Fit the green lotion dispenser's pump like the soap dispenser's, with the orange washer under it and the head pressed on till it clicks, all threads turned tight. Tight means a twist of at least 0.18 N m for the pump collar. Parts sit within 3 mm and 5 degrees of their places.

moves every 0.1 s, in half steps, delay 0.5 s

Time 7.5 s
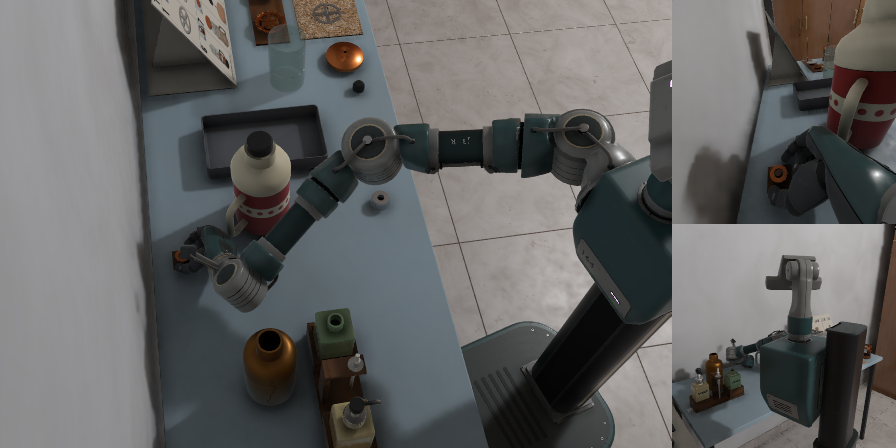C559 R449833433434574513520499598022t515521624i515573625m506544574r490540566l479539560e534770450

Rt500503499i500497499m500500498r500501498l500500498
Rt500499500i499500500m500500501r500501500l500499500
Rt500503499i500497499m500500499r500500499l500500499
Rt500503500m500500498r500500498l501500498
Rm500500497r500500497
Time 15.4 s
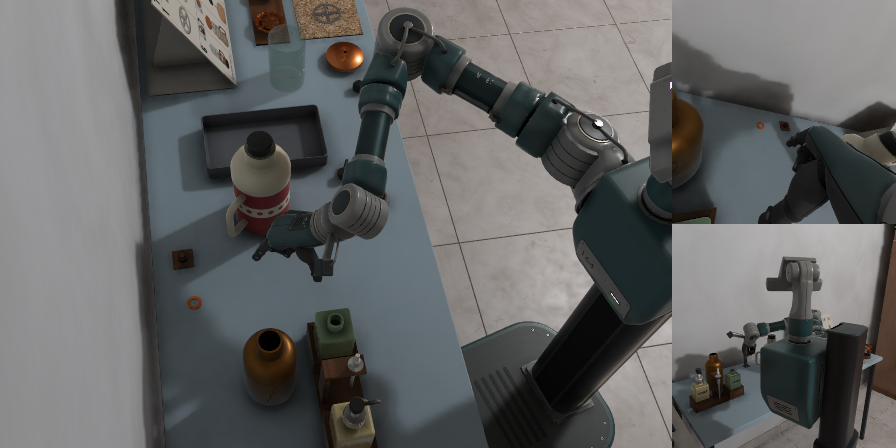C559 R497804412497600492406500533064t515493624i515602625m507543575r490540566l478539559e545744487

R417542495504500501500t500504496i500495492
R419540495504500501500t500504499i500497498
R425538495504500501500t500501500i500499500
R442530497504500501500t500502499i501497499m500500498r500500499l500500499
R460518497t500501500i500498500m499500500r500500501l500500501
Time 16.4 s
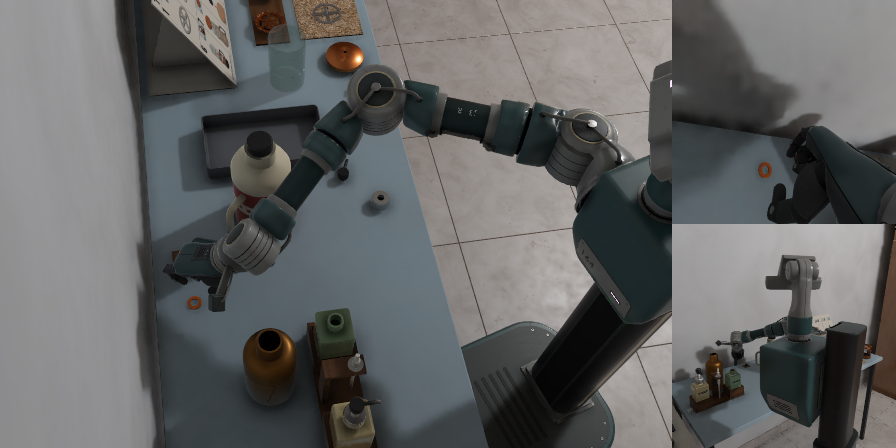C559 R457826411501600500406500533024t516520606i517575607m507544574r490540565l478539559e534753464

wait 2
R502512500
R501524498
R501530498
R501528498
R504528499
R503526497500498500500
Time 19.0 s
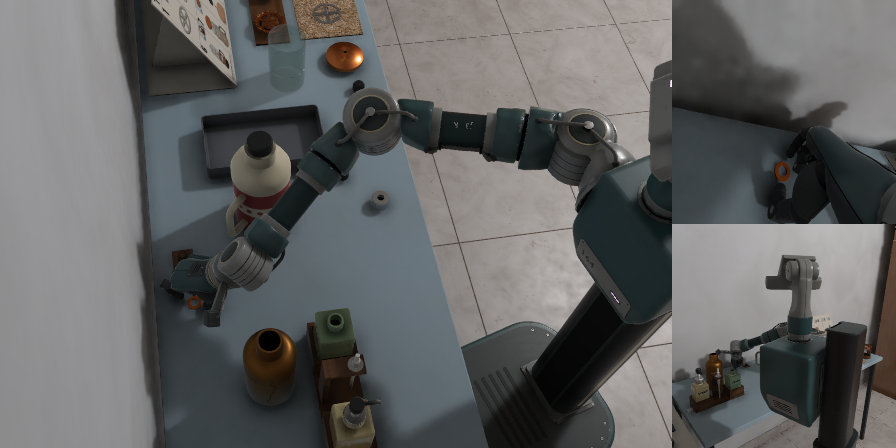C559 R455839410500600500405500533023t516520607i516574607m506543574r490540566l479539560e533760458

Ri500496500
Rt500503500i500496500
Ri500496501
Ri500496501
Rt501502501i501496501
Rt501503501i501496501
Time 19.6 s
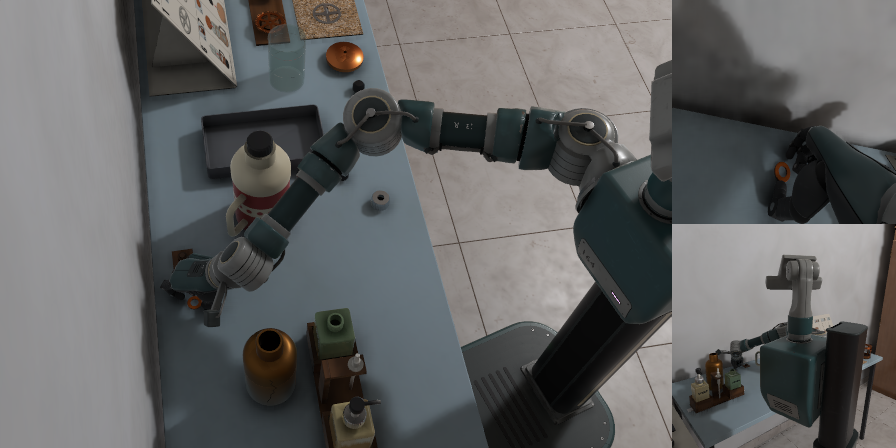C559 R455840411500600500405500533019t517523606i517571607m506543574r490540566l479539560e533760458

Ri501496501
Rt501504500i500496500
Rt500500499i499499500
Rt500502499i500498499m500500498r500500498l500500499
Rt501503499i501497499m500500497r500500497l500500497
Rt501504499m500500497
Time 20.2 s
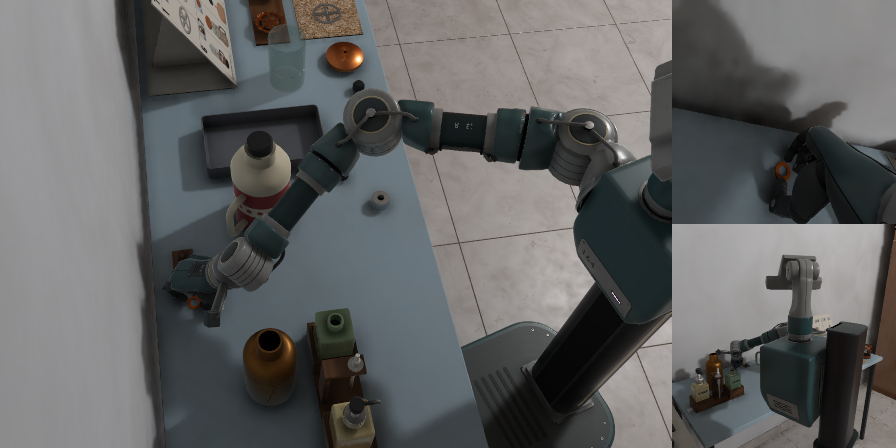C559 R455840410500600500405500533012t517526606i518565607m506543574r490540566l479539560e533760458

Rm500500497r500500497l501500497
Ri500496499m500500497r500500497
Rm500500497l500500498
Rm500500497r500500497l500500498
hold
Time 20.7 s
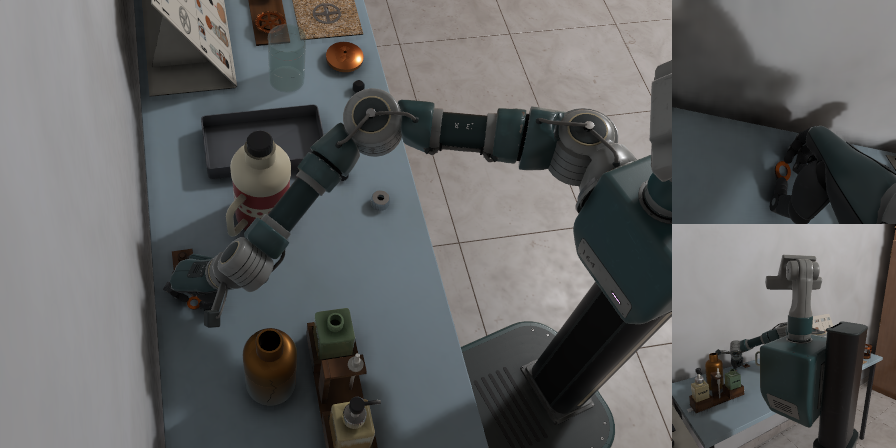C559 R455840410500600500405500532011t517528606i518564607m506544573r490540565l479539559e533760458

R504502501m500500497r499501498l500501498
R504494501
R504486499
R504480499m500501499r500501499l500501499
R504482499
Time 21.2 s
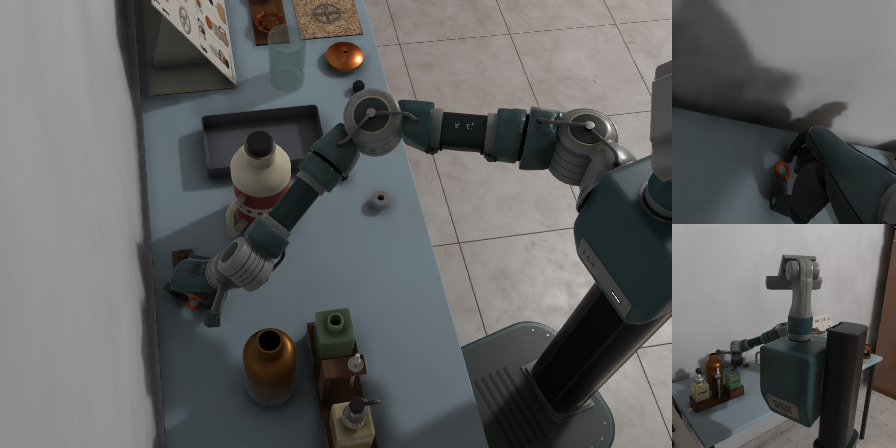C559 R455840410500600500405500533011t517528607i518564607m506544568r491540561l479539555e533760458

R502490500
Rt499501499
Rt499500499i500497499m500500502r500500501l501500501
Rl501499502
Rm500499503r500500502
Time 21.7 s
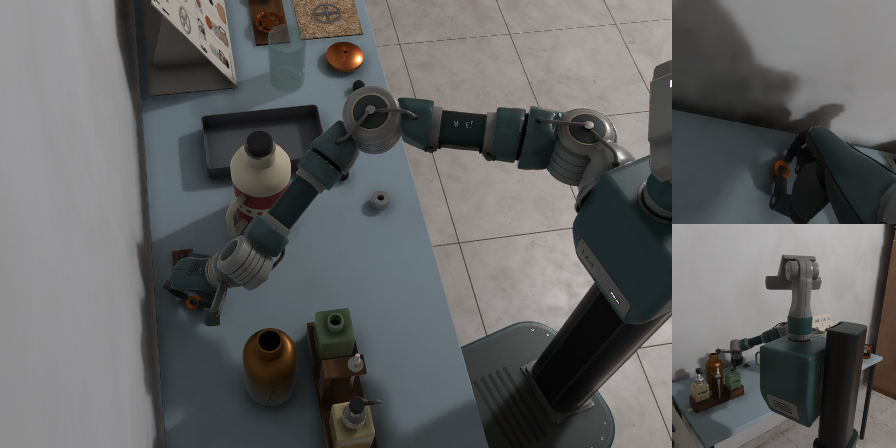C559 R455838410500600500405500533010t518528607i518564608m506544565r490541558l478540553e533759459

hold
hold
R506476499
R512452497500498500500
R535436492500492500500
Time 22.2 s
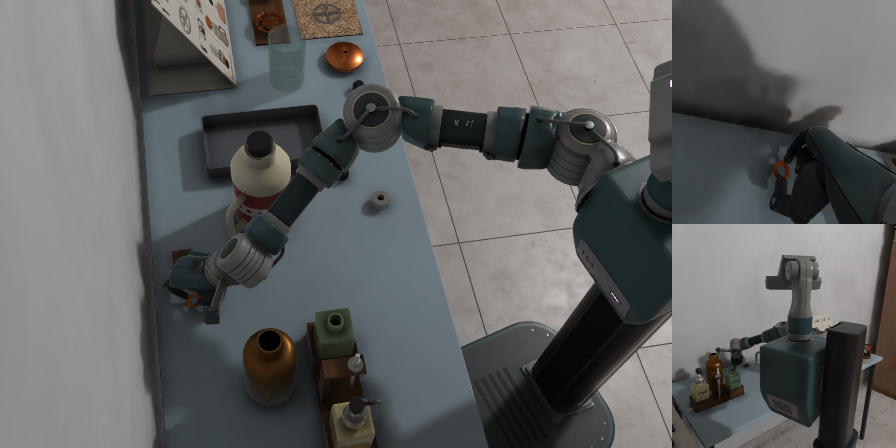C559 R455837410500600500405500533011t517528606i518563608m506545566r490542559l479541553e533759459

R560434486500486500500
R578432482500480500500
R585434478502478500500e517462547
R591436475502478500500t500503499i501496498e515466539
R594440474500478498500e517470539
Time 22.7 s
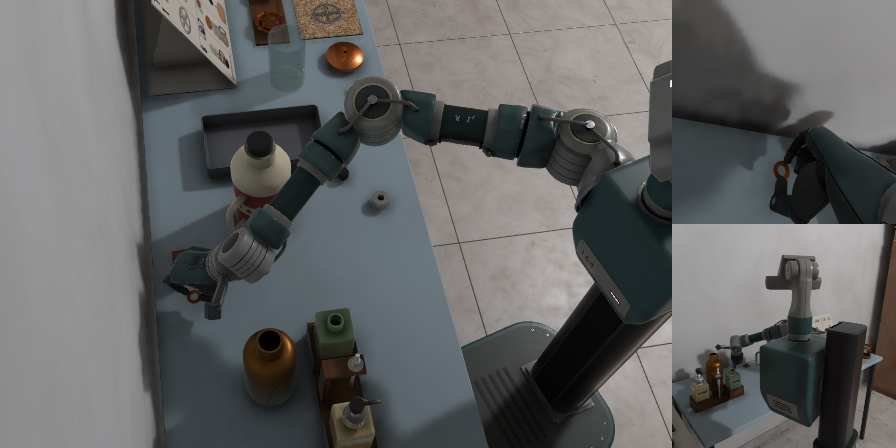C559 R456830410500600500405500531011t517528606i518563608m506544568r490542560l479540554e533756461

R599444475500476498500i501495498m500501499r500500499
R601450474500476498500t500503498m500501498l500501499
R602456472500478498500r500501498
R604460471501478498500m500500498l500501498
R604466471501476498500t499503498
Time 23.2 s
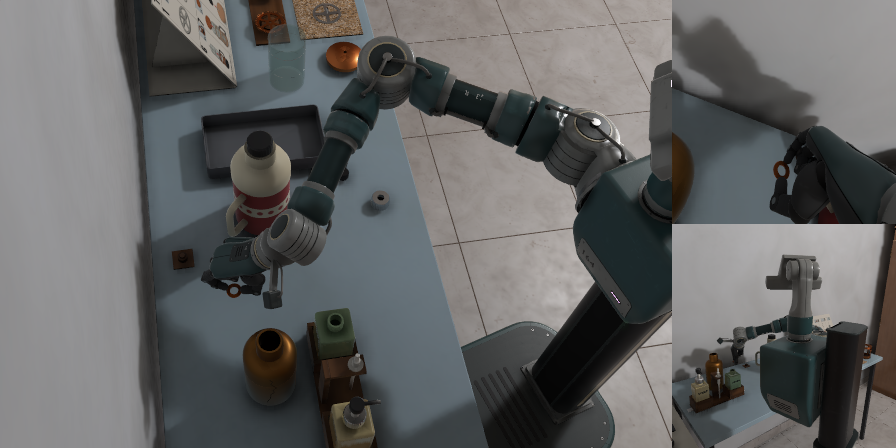C559 R477813405499600500401499513010t517528607i518563608m506544568r490542560l479540554e537746474

R601474474500478500500
R583482478500484500500
R560488484500488498500
R533494490
hold
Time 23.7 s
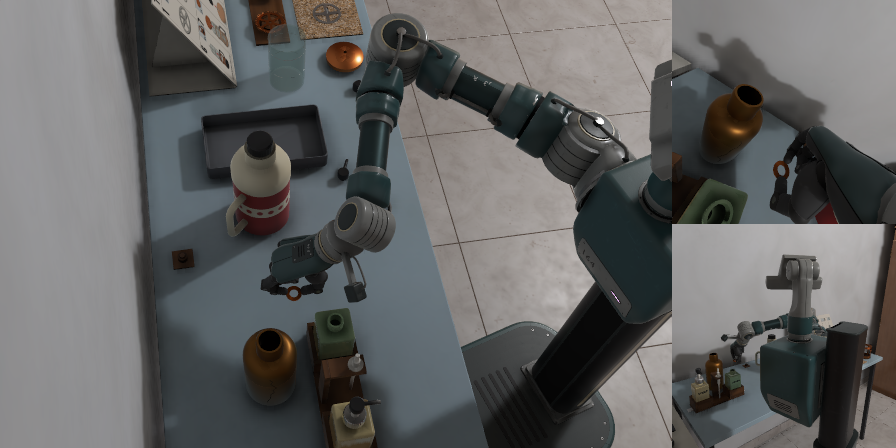C559 R504800398500600500400500492011t517528607i518564608m506545565r490542558l478541553e541741481

hold
hold
hold
hold
hold
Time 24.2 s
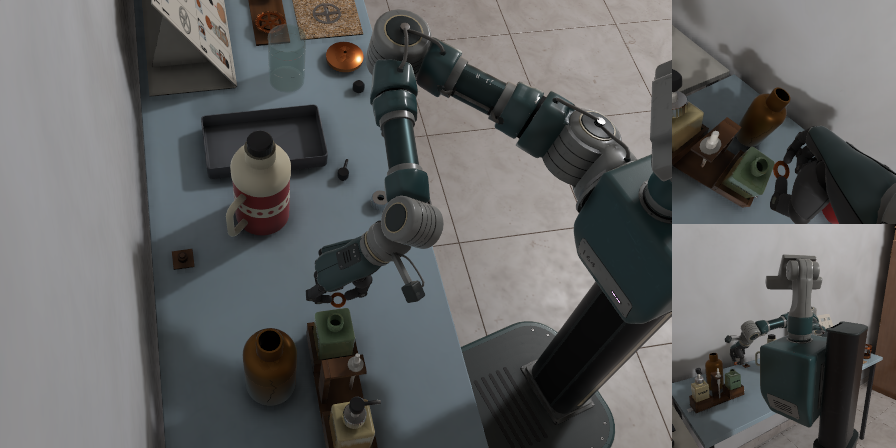C559 R520797394500600500402500481010t517528607i518564608m506544565r490542558l478541552e542739482

R501512487496498501500
R500524475492498500500e494510493
R502530475492500500500e493508487
R501526479492500502500
R502522489494500501500
R503516495
R502508500
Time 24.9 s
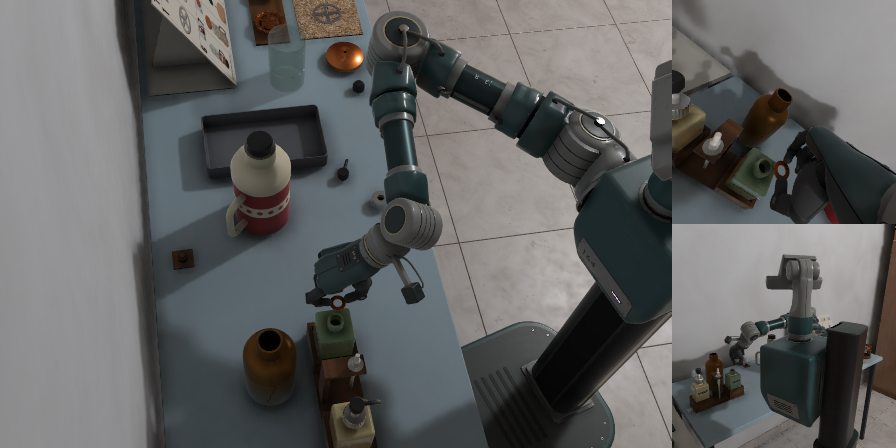C559 R519799392500600498402500480010t517528607i518564608m506544565r490542558l478541552e541740481

hold
hold
hold
hold
hold
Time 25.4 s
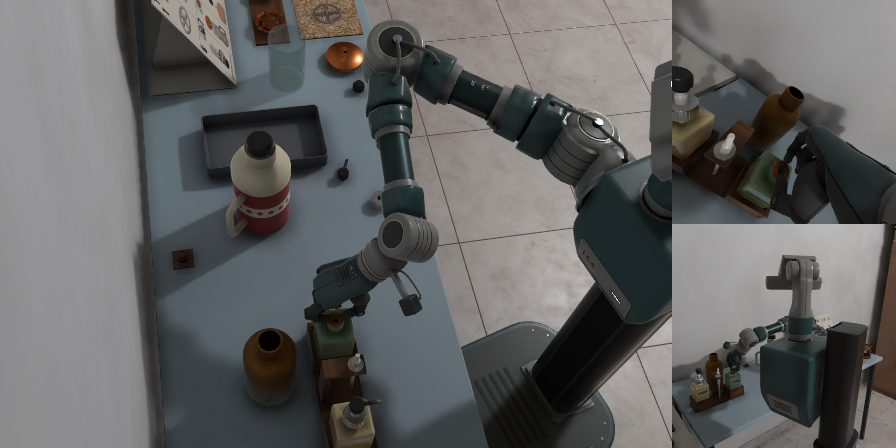C559 R519805388500600493402498480010t517528607i518564608m506544565r490542558l478541552e540742479

hold
Rt500501499i501497499
Rt499500500i500499500
Rt500499500i500501500
Rt500498500i500502500
Rt500497500i500503500
Rt500494500i499507500m500499504r500498503l500499503
Rt500496499i499506499m500500506r500499505
Rm500500506
Rm500500505r500500503l500500502
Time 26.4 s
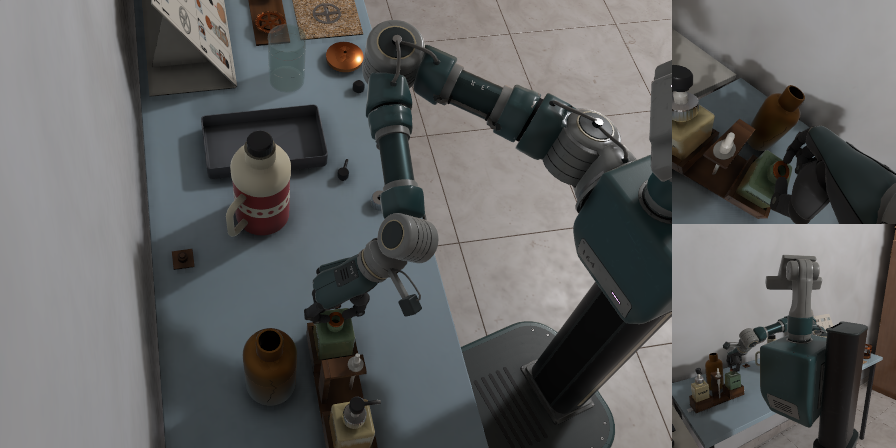C559 R519805389500600493402498480011t517528607i518564608m506544565r490542558l478541552e540743479

Rr500500502
Rm500500502r500500502l500500502
Rm500500501r500500502
Rm500500501l500500502
Rr500499501
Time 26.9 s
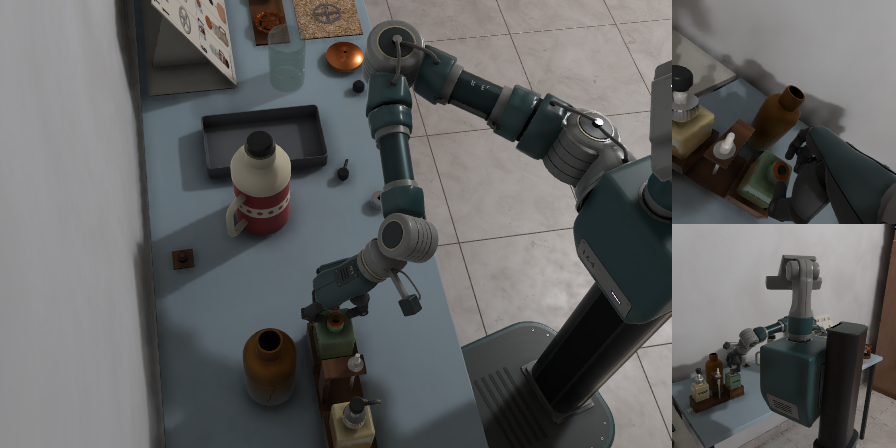C559 R519805389500600493402498480020t517522606i517571608m506544570r490541562l478540555e540743479

Rl501499502
R503490497
R503474497
R504460499
R502456500
R502468500
R502484500
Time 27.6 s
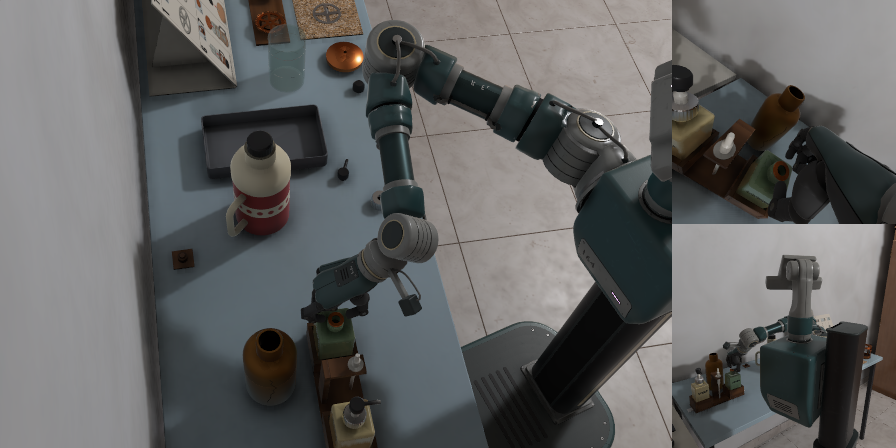C559 R519805389500600493402498480020t517523606i517571607m506544574r490540566l479540559e540743479

hold
hold
hold
Rt500499501i499501502
Rt501495509i498508511
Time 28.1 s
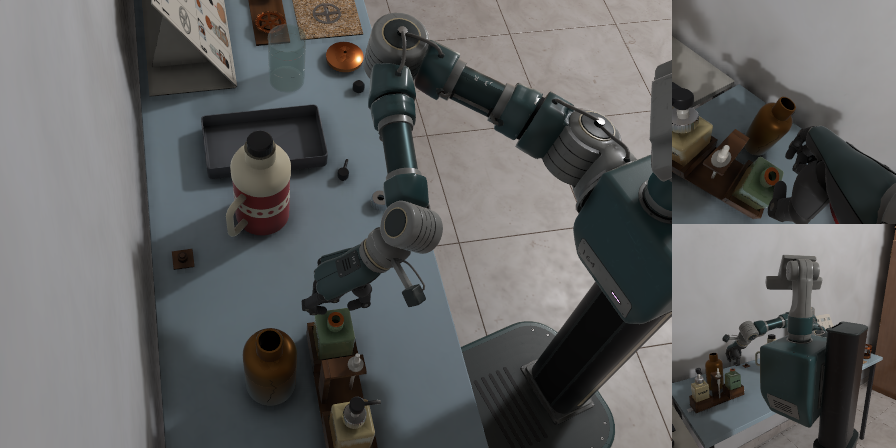C559 R519796388500600493402498480020t517523606i517571607m506544574r490540566l479539559e541739480

Rt502483517i498520517
Rt499472516i499527513
Rt500472508i501521505
Rt498483500i501513499
Rt498492498
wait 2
R506496492487500497500t500509502i500490502
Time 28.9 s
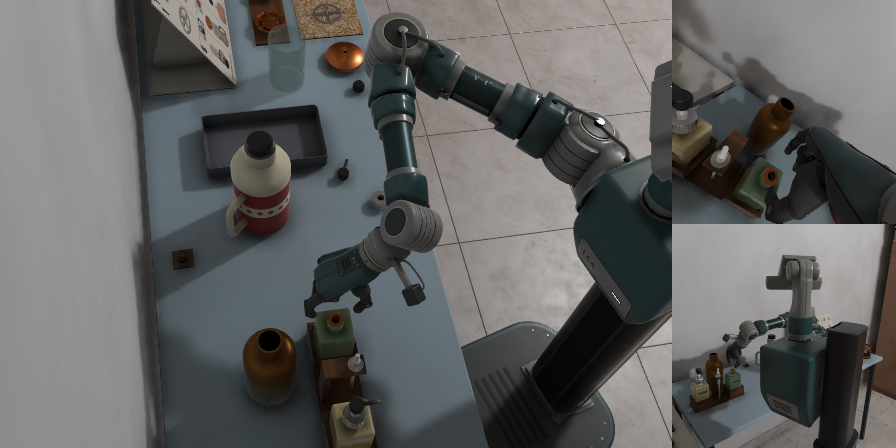C559 R519796389500600493402498480047t518506623i514592624m506544574r490540566l479539559e541739480

R511494485470500493500t500515502i500485502
R518494481454500488500t500516501i500483501
R521492477441500487500t500511500i500487500
R522492472435500487500t500510500i500488500
R522494470437498486500t500512500i500487500
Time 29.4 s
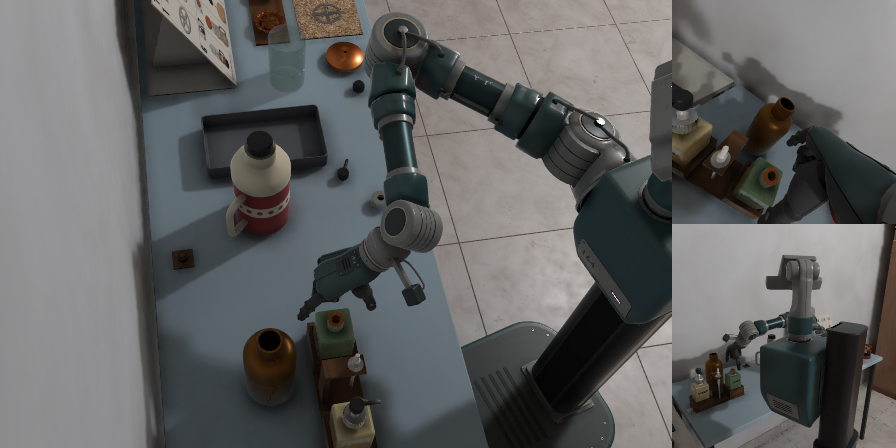C559 R519796389500600493402498480071t515488623i515605623m506544574r490540566l479539559e541739480

R519496475450498489500t500512500i500488500
R514498482463500492500t500510500i500495500e519518520
R510498489481500496500t500499500
Rt500502499i500495499m500500499r500500499l500500499
R504500499498500500500t500501500i500498500m499500500r499500500l500499500
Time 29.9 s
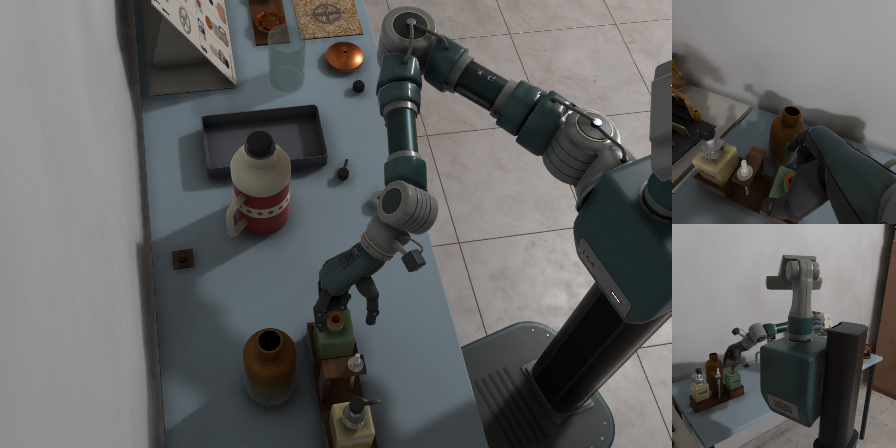C559 R523794382509587452402500481041t515507625i515583625m506544574r490540566l479539559e548747492

R502500500t500505500m500500501
Rt500502500i500499500m500500501r500500501l500500501
Rt500506499i500494499m500500498r500501499l500501499
Rt500502500i500499500m500500499r501500500l500501500
Rt500506499i500496499m500500499r500500499l500500499
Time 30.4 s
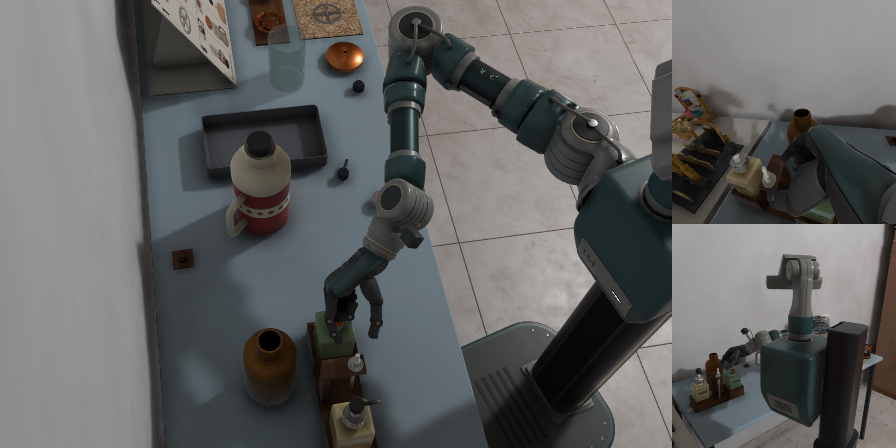C559 R526793377514570430402500480026t515517625i515573625m506544574r490540566l479539559e551752497

Rt499499501i499503501m500500501r500500501l501500501
hold
R503502497t500501501i500500501m500500501
R506514482t500504499i500496499
R507528470502500500500t501509498i501491498m500500498r500500497l500500498
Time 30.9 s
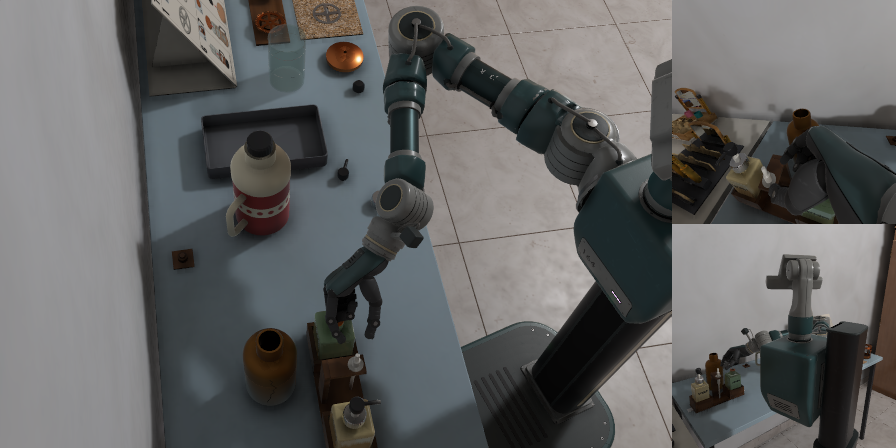C559 R526793377514569429402500480017t515523624i516568625m506543573r490540565l478539559e552752497

R506532466t500501500i500498500m500500501r500499500l500499500
R506526472r500500501
R507514484r500500501l500500501
Rt500499500
hold
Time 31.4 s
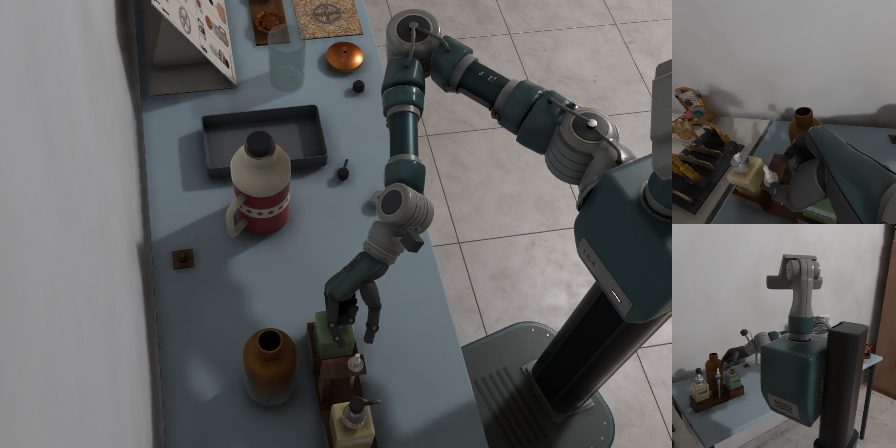C559 R526795375514569429402500480014t515526624i515568625m506543574r490540566l479539560e551753496

hold
hold
hold
hold
R501500496t500505500i500495500
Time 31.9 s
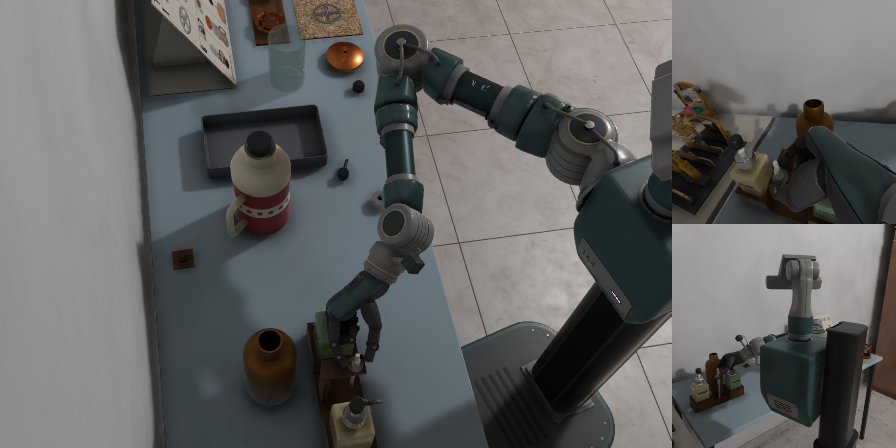C559 R527800370514570430402500480013t515526625i515567626m506543574r490540566l479539560e546756490

R501502496
R503502495t500505500i500494500
Rt500504500i500494500
Rt500504500
Rt500502499i501497499
Rt500507498i501493497m500500497r500500498l500500498
Rr500500497
Rm500500497r500500497l501500497
Rm500500497r500500497
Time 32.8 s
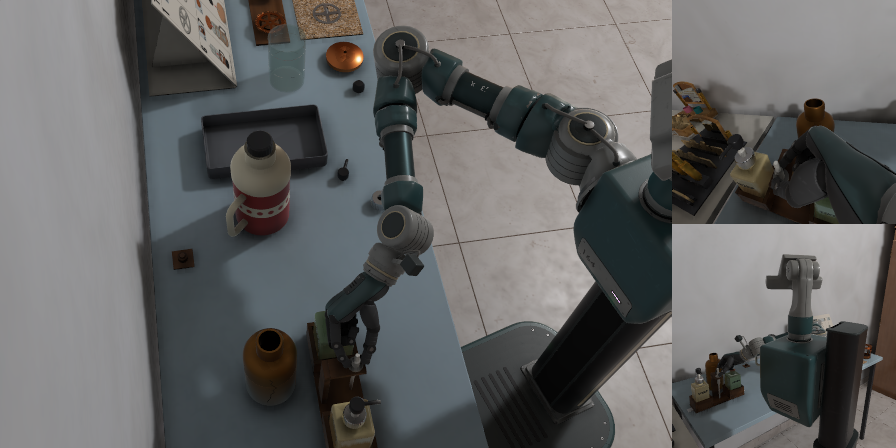C559 R527800369514570430402500480004t515532624i516560626m506543575r490540566l479539560e546756490

Rt501507498i501495499m500500497r500500497l501501498
Rm500500497r500500497l500500498
R502496500m500500497r500500497l500500498
R502478500
R502456500i501494498m500500497r500501498l500501498
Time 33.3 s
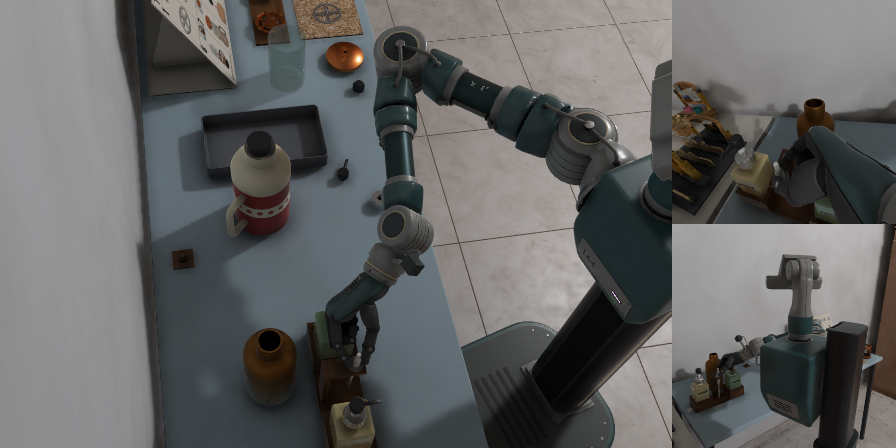C559 R527800369514570430402500480002t515534624i516557625m506543572r490540563l479539557e546756490

R504434499
R502420500
R502412500m500501499r499501499l500501499
R502410500e505454503
R503408497e504450499
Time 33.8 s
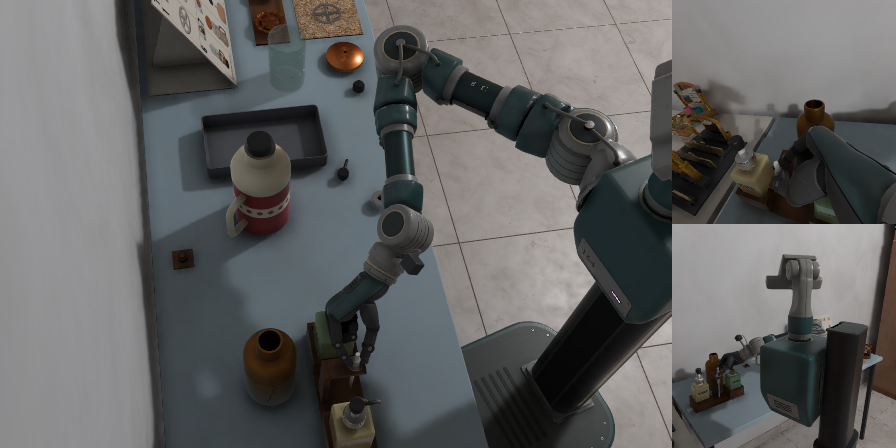C559 R527798369514570430402500480001t515534624i516558625m506544567r490540559l479540554e546755490

R502408500
R496424517
R486446538
R474482566
R470514581
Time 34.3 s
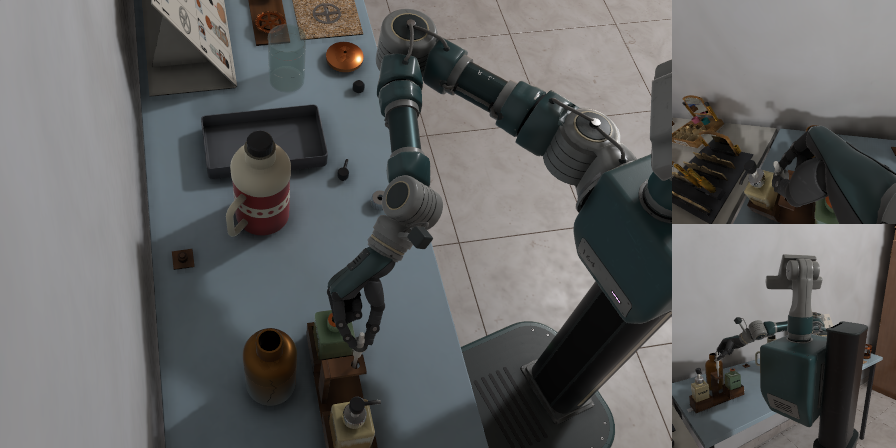C559 R527778370514570430402500480002t515534624i516558625m507544565r490541558l478541552e547746491

R474526574498500500500
R481522552
R491512525
hold
hold
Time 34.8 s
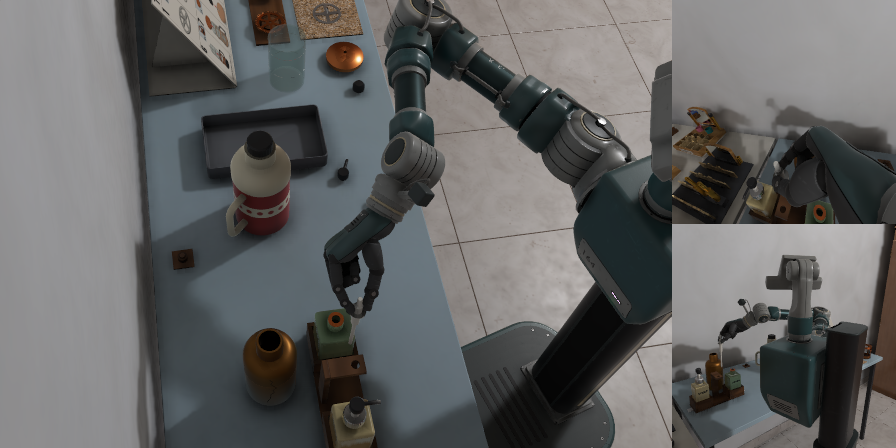C559 R524761377514570430402500480002t516534624i516558625m507545565r490541557l478541552e552741497

hold
R502498500
hold
hold
hold
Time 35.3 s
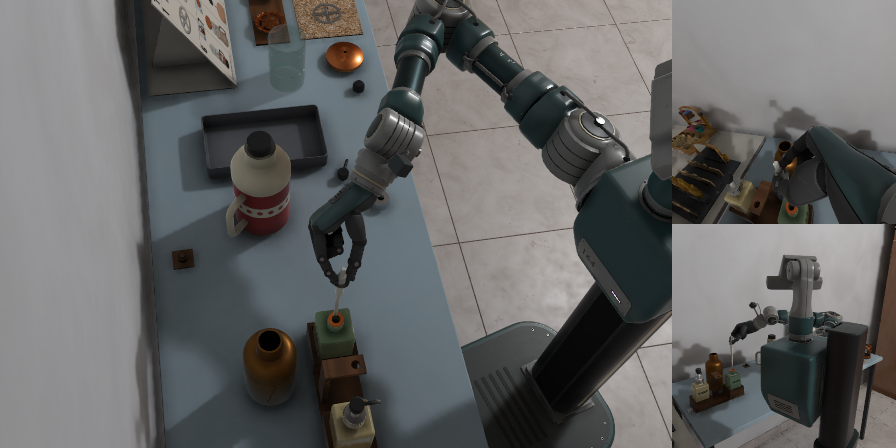C559 R519766389514569429402500480002t516534624i516558625m507545565r490541557l478541552e561745507

R502510500501500498500
R502522500501500496500
R502528500
R502524500
R504514499502500500500
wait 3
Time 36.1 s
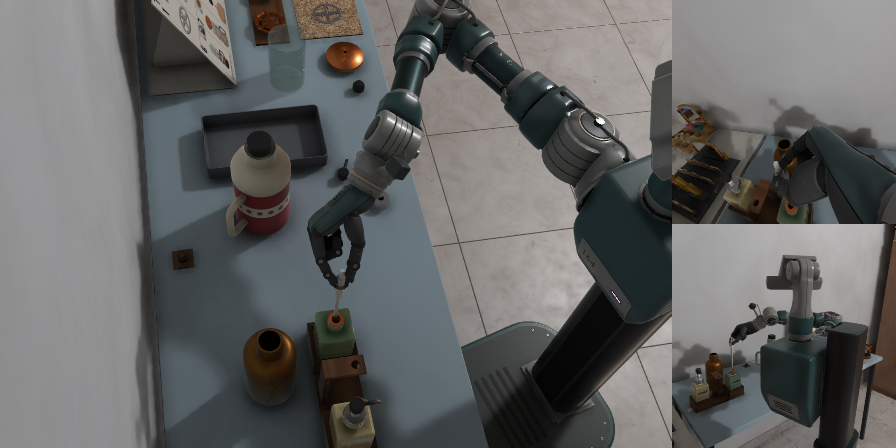C559 R519768390516569430402502480002t516534624i516558625m507545565r490541557l478541552e561746506

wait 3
R503518497
R503538497
R502556500
R502562500
R504560499
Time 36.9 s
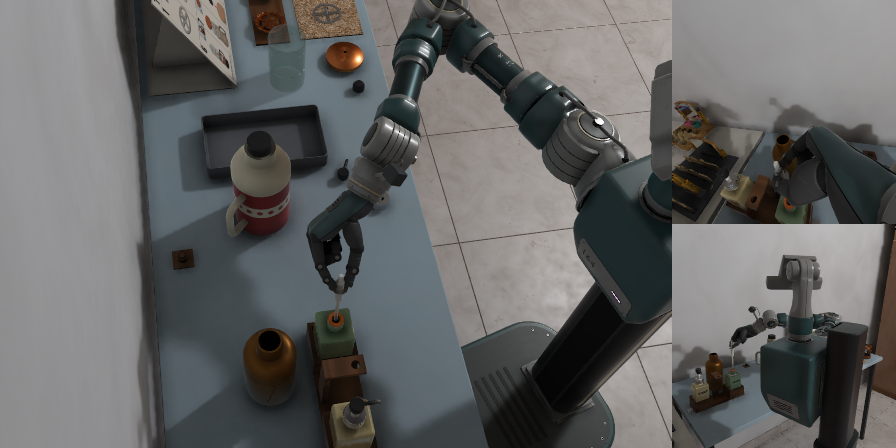C559 R519772390516570430402503480002t516534624i516558625m507545565r490541557l478541552e561747506

R504552499
R504544499t502506498r500501500
R504540499e498504500
R502538500e498502499
R501536498
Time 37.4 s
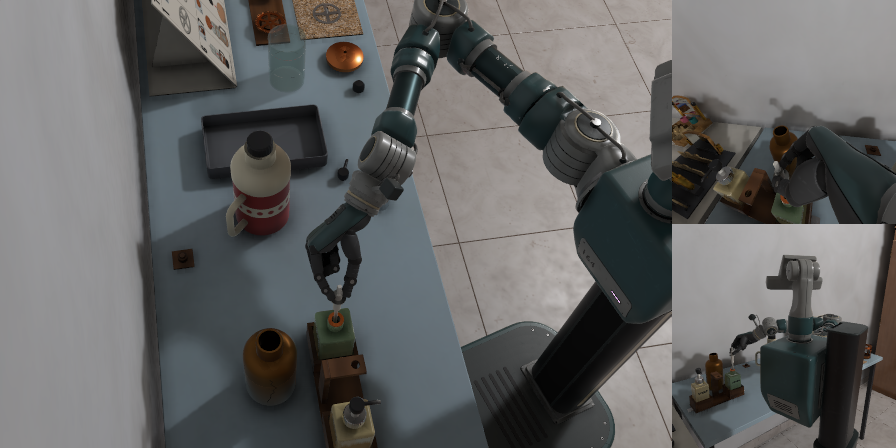C559 R519782390516570430402503480002t516534624i516558625m507545565r490541557l478541552e561749507

R503530497
R504520499
R504508499
R504502499
hold
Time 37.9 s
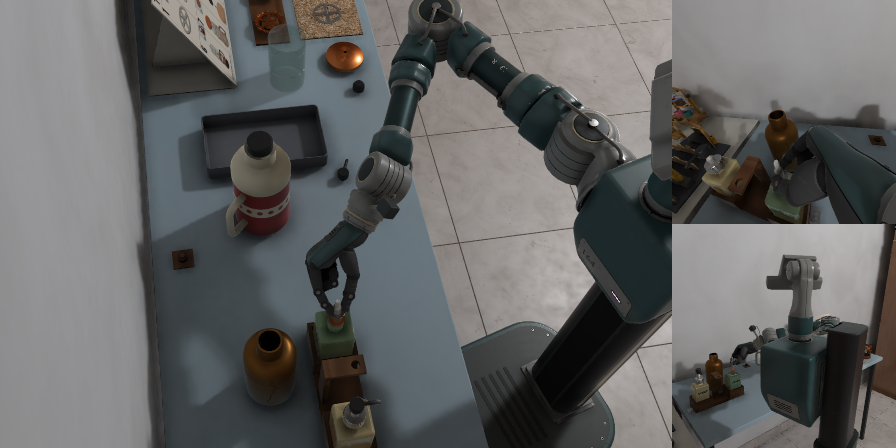C559 R519795390516570430402502480002t517534624i516558625m507545565r490542558l478541552e560751506

hold
hold
hold
hold
Rt500503499i500497499
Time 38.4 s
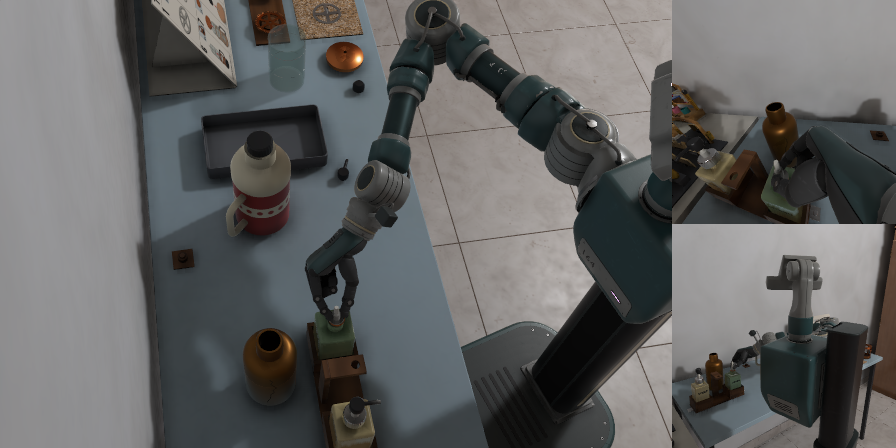C559 R519799389516570430402503480002t517534624i516558625m507545565r490542558l478541552e560752506

Rt500501500i500499500
Rt500499500i500501500
Rt500498500i500502500
Rt500498500i500502500
Rt500497500i499503500
Rt500497500i500505500m500500502r500500502l500500502
Rt499497500i499505500r500500503l500499504
Rm500498505r500500504
Ri499502500m500498505r500500503l501498503
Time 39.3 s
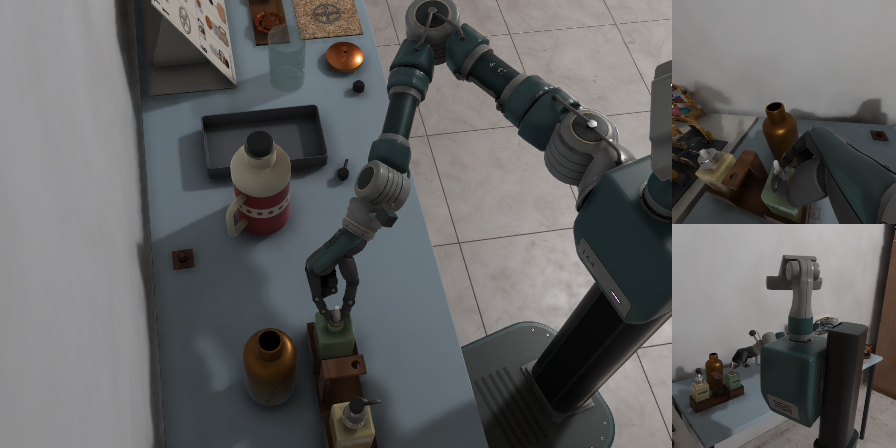C559 R519799389516570430402503480005t517532624i516559625m507545565r490542558l478541552e560752506

R501492504t499495500i500505500m500500503l501499503
R497482515t499489500i500510500m500500502r500500502l501499503
R496468526t500486500i500513500m500500502r500500502
R497456531t500490500m500500502
R497452530498500500500m500501503r500499501
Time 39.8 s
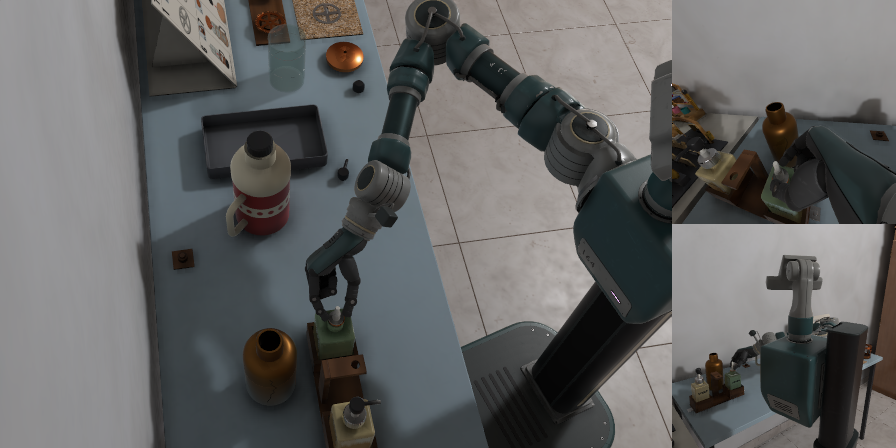C559 R519799389516570430402503480011t516528624i515565625m507543569r490542561l478540556e560752506

R497456523r500499501
R497470515
R499486506r500499501
hold
hold
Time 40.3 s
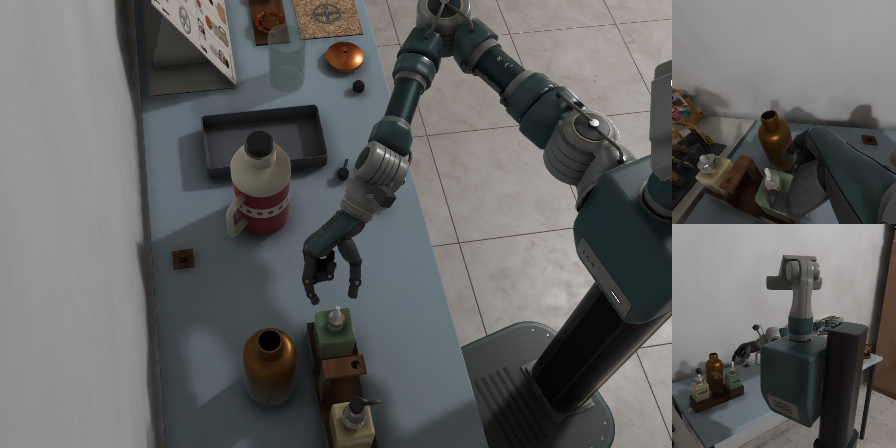C559 R518792395516570430402502480031t515515624i515579625m507543573r490542564l479539559e564751509

Rr500500501
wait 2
R503502497
hold
R504500499
R504498499
hold
Rt500497501i501504501m499499504
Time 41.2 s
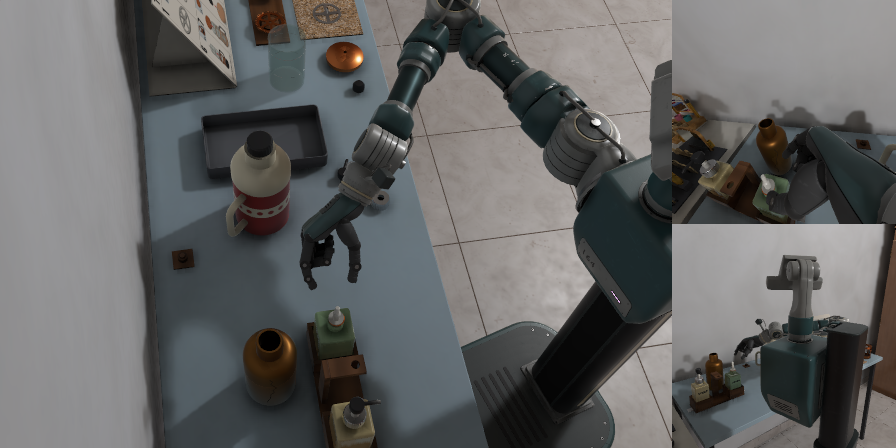C559 R517787398516569429402502480033t515514624i515579625m507544574r490540566l479539559e568750512

Rt500489501i503513501m498505522
Rt500481500i505518500m498522541
Rt500479499i504518499m501555544
Rt500484498i502512498m502553528
Ri504507498m501540508
Rm500517500
hold
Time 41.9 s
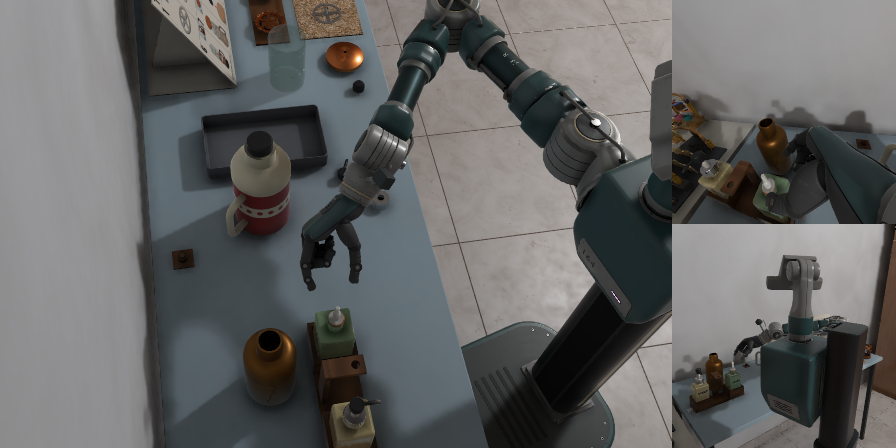C559 R517787398516569430402502480039t515510625i516585626m505543582r490540566l479539559e568750512

R504500501502500500500t500502501i501500500m500496500
R510506514506500501500t500508502i500494500m500489500
R516514531511500504500t500511502i500491500m500489500
R523526554517500504500t500513501i500492499m500489500
R529534571522500505500i500492499m500488500
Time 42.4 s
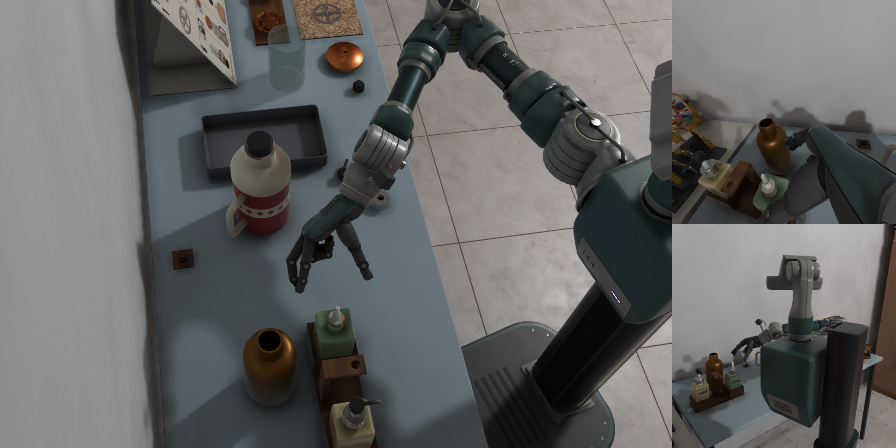C559 R517787398516569430402502480096t515488623i523602626m506604625r490540566l479539559e568750512

R535538580526500506500i500490500m500488500
R536538582529500508500t500504499i500490500m500495500
R533540580528500506500t500508499i500495500m500496500
R533542580528500506500t500502500i500501500m500499500e578506525
R536540582528500506500t500502500i500498500m500495499r500500499l500500499
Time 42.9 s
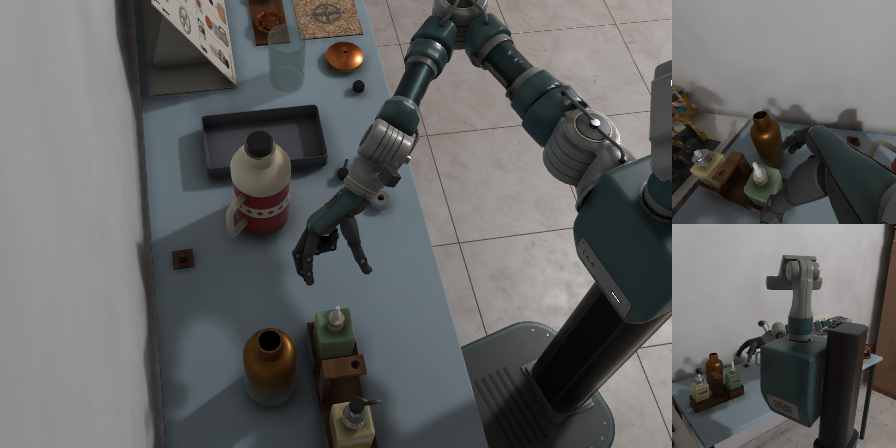C559 R519790405515575435402502480079t515498626i524592626m506593626r490540566l479539559e573751515

R536540582528500506500t500501500i500499500m500499500r500499500l500500501
R536542582528500506500t500503500r500499500
R534542582528498506500t500503500r500500501l500500501
R534542582528498506500t500501500i500499500m500499500r500501500e573490505
R533542580528500506500t500505499i500496499m500497499r500501498l500500498e571488504
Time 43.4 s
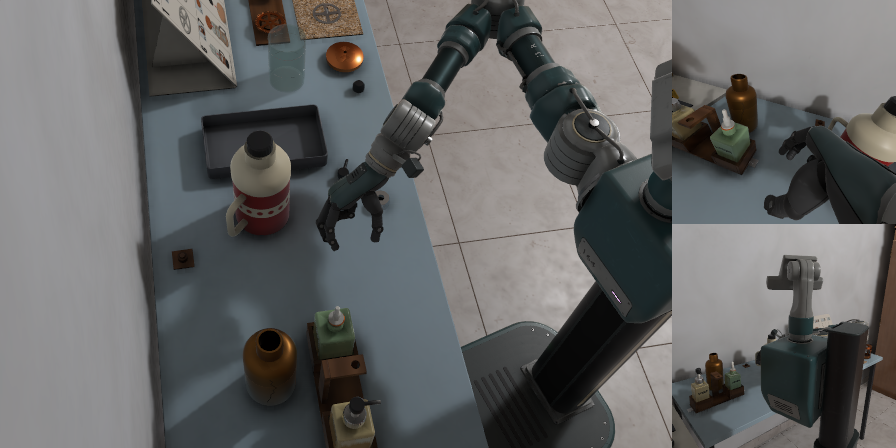C559 R528802428510589455402502481058t515509625i524582626m506582626r490540566l479539559e592752523

R532540577526500506500t500500499i500499500m500500499r500500499l501500500e566488499
R531538571526500506500t500501500i500501500m500501500
R524530556520500506500r500500501
R515520539513500503500
R507512519508500500500
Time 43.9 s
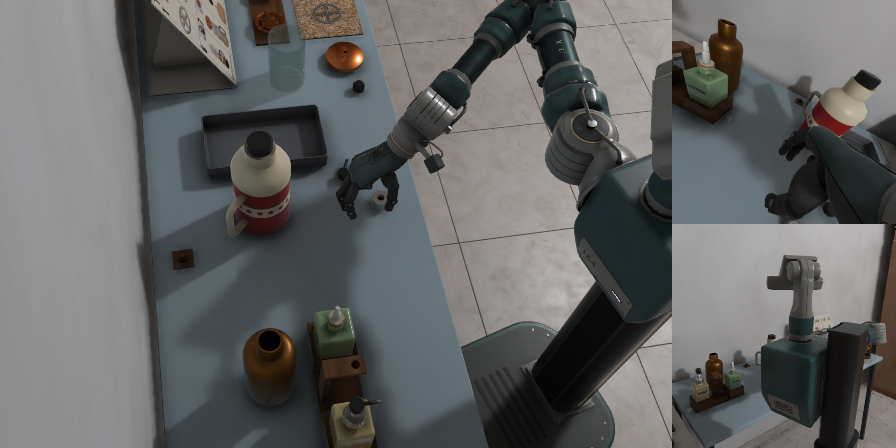C559 R537813452505598479402501481055t515511625i524581626m506581626r490540566l478539560e613750527

R503504503
hold
hold
hold
R500500498
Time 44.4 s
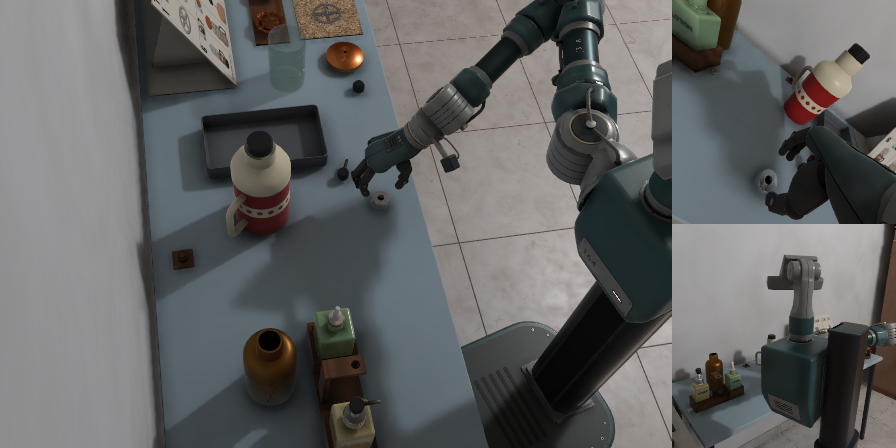C559 R543822470500600498402500481053t515512625i524580625m506581625r490540566l479539560e626747526

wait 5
R499500496
hold
R500500498
hold
hold
R501516496
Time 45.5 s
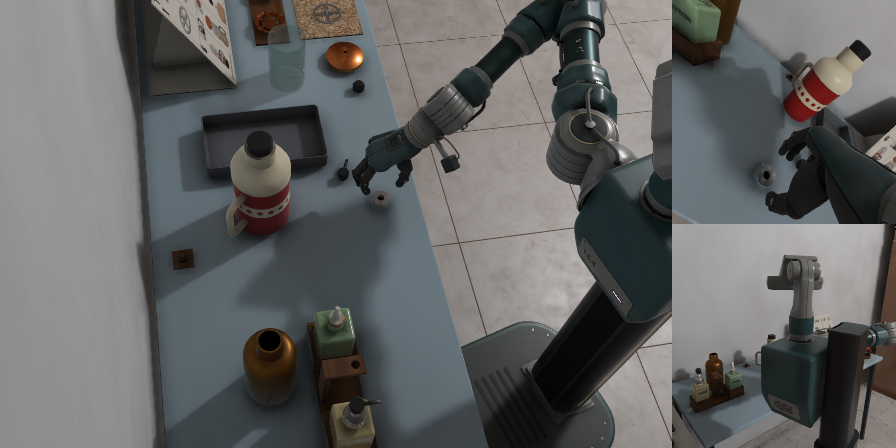C559 R544823470500600500402500481053t515513625i524581625m506581625r490540566l479539560e626746526

R501532494
R501536494
R501534496500500502500
R501530498
R501524498
R501514498e502514500
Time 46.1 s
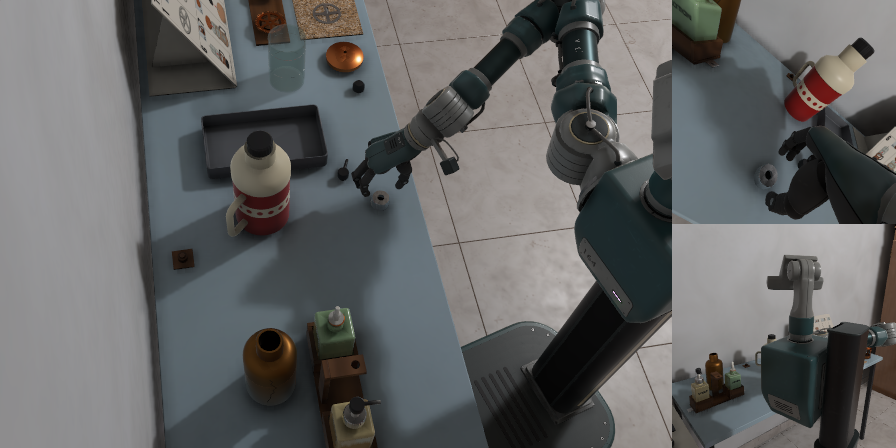C559 R544825470500600500402500481053t515513625i524581625m506581625r490540566l479539560e625747526

hold
hold
hold
hold
hold
